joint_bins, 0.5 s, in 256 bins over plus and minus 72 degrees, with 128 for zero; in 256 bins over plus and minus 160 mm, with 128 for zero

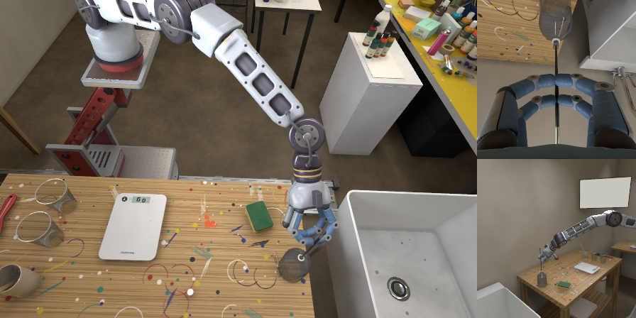R joints 40 69 47 -47 36 -21, 766 -665 233, 14 -68 -72, 98 21 -1, 0, tips 18 -8 130, 18 5 130, -18 9 131, -18 -9 131. Torso joints 598. Camera 571 -865 832, 3 58 -82, 100 2 5

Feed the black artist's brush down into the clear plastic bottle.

128 132 128 124 126 133 0 128 128 128 128 128 128 128 128 128 128 128 128 128
